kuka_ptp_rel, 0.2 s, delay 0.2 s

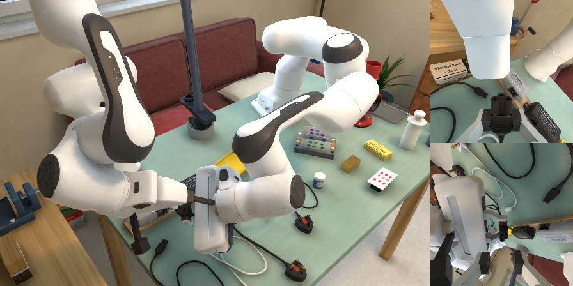R joints 13 -6 -27 152 48 60 -190, 433 -337 146, -4 71 -71, -63 -57 -53, 29. L joints 4 83 70 82 -12 50 -61, 429 -280 90, -64 -60 -49, -77 46 44, 24. Camera 951 -528 735, -68 42 -60, 52 85 1

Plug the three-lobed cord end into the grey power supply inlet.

R: PTP_REL {A1 -2.18, A2 2.66, A3 -2.30, A4 -6.22, A5 -2.61, A6 5.55, A7 -0.28}
L: PTP_REL {A1 3.40, A2 -1.99, A3 -1.95, A4 -2.68, A5 -3.90, A6 3.68, A7 -3.83}
L: GRIP(0.5)
